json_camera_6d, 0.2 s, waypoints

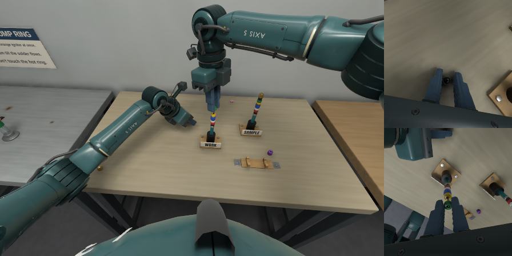R 63 -66 498, 12 76 63, 66 -54 52, 14. L -4 -30 672, 50 27 82, 60 57 -56, 19. Base. Head 5 45. Camera 474, 0 -70 -71
{"right": {"position": [0.063, -0.066, 0.498], "rotation": [-0.741, -0.355, 0.570, 0.660, -0.538, 0.524], "gripper": 0.014}, "left": {"position": [-0.004, -0.030, 0.672], "rotation": [0.620, -0.775, -0.120, 0.604, 0.569, -0.558], "gripper": 0.019}, "base": [0.000, 0.000, 0.000], "head": [0.091, 0.791]}

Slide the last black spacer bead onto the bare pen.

{"right": {"position": [0.063, -0.058, 0.507], "rotation": [-0.741, -0.355, 0.570, 0.660, -0.538, 0.524], "gripper": 0.009}, "left": {"position": [-0.004, -0.030, 0.672], "rotation": [0.617, -0.779, -0.109, 0.612, 0.563, -0.556], "gripper": 0.009}, "base": [0.000, 0.000, 0.000], "head": [0.101, 0.789]}
